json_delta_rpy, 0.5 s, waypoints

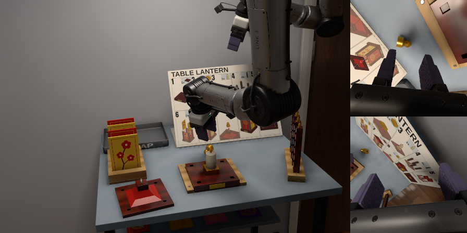R 364 -240 369, 34 -3 -94, 32 -94 14, 94. L 329 9 107, 5 -31 -95, -3 95 -31, 42. Base. Camera -301 895 593, 61 -70 -36, -77 -64 -6

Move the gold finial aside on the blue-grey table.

{"right": {"position": {"x": 0.1, "y": 0.1, "z": 0.0}}, "left": {"position": {"x": 13.1, "y": -15.3, "z": -16.0}, "rotation": {"roll": 2.2, "pitch": 13.4, "yaw": 35.6}}, "base": {"forward": -0.1, "left": -0.1, "turn_left": 0.0}}
